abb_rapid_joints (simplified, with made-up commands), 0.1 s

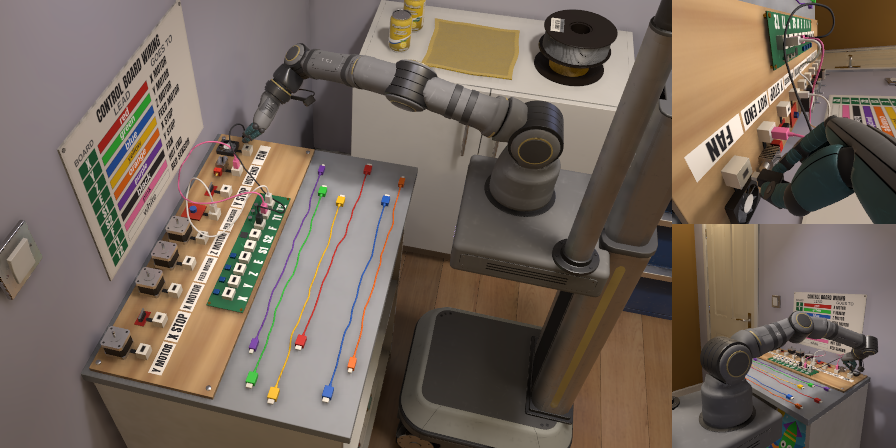R joints -2 72 -43 50 -81 -74 26, 693 -33 923, 63 4 -77, -3 100 3, 3, tips 14 28 104, 13 50 106, 6 37 53. Torso joints 571. Base. Camera 173 1101 1960, 17 -65 -74, -97 -26 0
MoveAbsJ [-2.5,71.6,-42.9,49.9,-80.7,-73.5,25.9], v10, fine, tool0;
g_MoveTo 3.2;
Set_thumb [13.9,27.6,104.1];
Set_index [13.4,49.5,105.5];
Set_middle [5.8,37.4,53.4];
Set_torso [571.4];
Set_base [0.0,0.0,0.0];

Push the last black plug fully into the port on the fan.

MoveAbsJ [-2.7,71.6,-42.9,50.4,-80.7,-73.4,25.6], v20, fine, tool0;
g_MoveTo 0.3;
Set_thumb [14.7,32.6,102.7];
Set_index [14.2,44.3,103.9];
Set_middle [5.8,37.5,55.0];
Set_base [0.1,-0.1,0.0];
